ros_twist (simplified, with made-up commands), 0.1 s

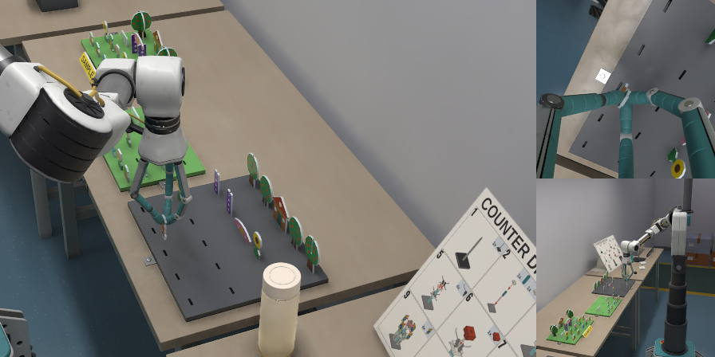R 416 -290 74, 0 0 -100, 99 -11 0, 0, tips 0 -7 198, 3 4 199, -4 3 198. Base. Camera -100 -1442 1124, 43 67 -60, 86 -50 5

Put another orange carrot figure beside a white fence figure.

twist: {linear: {x: 0.047, y: 0.219, z: 0.081}, angular: {x: 0.00, y: 0.00, z: 0.00}}
gripper: {position: 0.044}
thumb: {thumb_x: 0.000, thumb_y: 0.000, thumb_z: 0.000}
index: {index_x: 0.000, index_y: 0.000, index_z: 0.000}
middle: {middle_x: 0.000, middle_y: 0.000, middle_z: 0.000}
cmd_vel: {linear: {x: 0.000, y: 0.000}, angular: {z: 0.00}}
